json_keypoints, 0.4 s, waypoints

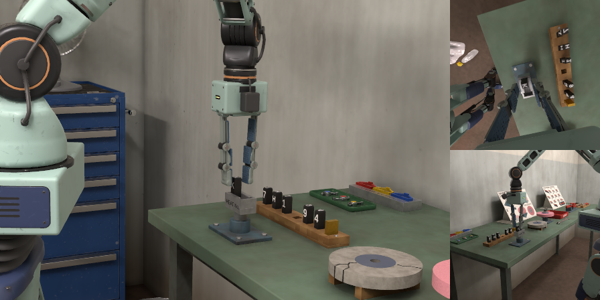R 375 348 971, 0 -1 -100, 91 42 0, 34. Base. Camera 257 -1061 1287, 6 98 -19, 100 -6 3
{"arm": {"points": [374.8, 348.6, 1091.1, 350.4, 336.1, 971.2, 399.5, 359.1, 971.1]}, "base": [0.0, 0.0, 0.000]}

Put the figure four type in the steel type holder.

{"arm": {"points": [410.1, 340.4, 1120.4, 385.8, 328.2, 1000.4, 435.0, 351.1, 1000.4]}}
